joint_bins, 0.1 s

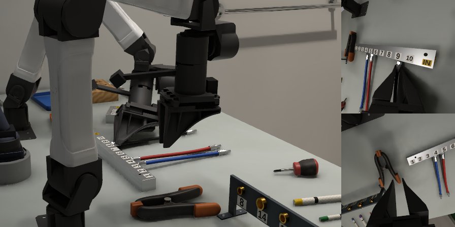R joints 19 0 106 76 90 23, 266 -209 919, -2 0 -100, 7 100 0, 21. L joints 24 22 117 44 47 22, 259 70 820, -31 -61 -73, -10 79 -61, 11. Camera -97 -1124 1278, 36 88 -30, 93 -37 2

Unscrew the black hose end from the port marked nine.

128 128 128 128 128 128 71 127 127 130 125 126 128 3
